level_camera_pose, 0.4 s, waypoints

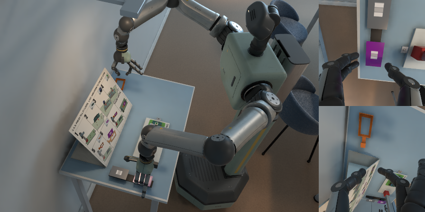R -123 1074 1094, 1 99 -13, 99 1 14, 28, tips 0 -23 145, 23 102 129, 0 22 147, -23 101 131. L 19 1191 548, -2 100 -6, 25 6 97, 62, tips 0 41 145, 23 -39 147, 0 -39 147, -23 -103 129. Base. Camera 2037, 6 78 63, 100 -7 0
R469769523501599487599501514028t500500500i500500500m500500500r500500500 L505798387498600494525506597062t500500500i500500500m500500500r500500500 B500500500

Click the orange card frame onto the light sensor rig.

R458802531499599483599500490027t500499499r500502499 L505798387499600494525506597061r500501500
